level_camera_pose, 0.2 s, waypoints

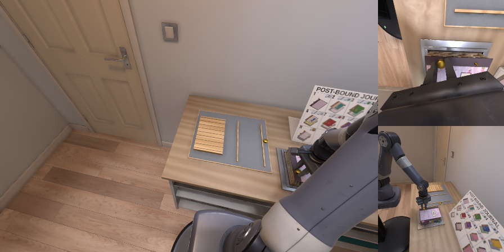R 471 648 288, 0 100 0, -12 0 99, 21. Base. Camera 731, 0 77 64, 100 0 0
R618662322500600500488500599021 B500500500

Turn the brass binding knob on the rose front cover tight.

R618662322500600500535500594000
